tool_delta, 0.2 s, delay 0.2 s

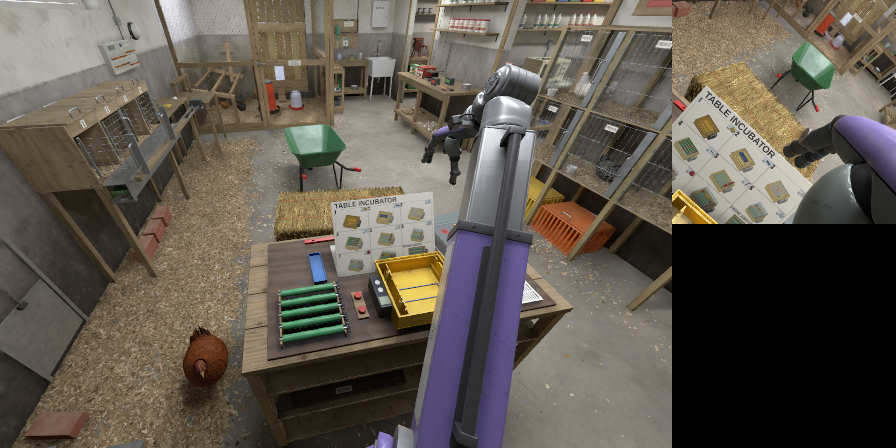R 259 307 615, 0 100 0, -29 0 96, 93, tips 15 -10 122, 24 103 119, 6 105 123, -9 31 78, -19 32 71. Base. Camera 1696, 0 62 79, 100 0 0

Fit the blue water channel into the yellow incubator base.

R530524524500500520483t500513500i500490503m500487500r500500501l501500500
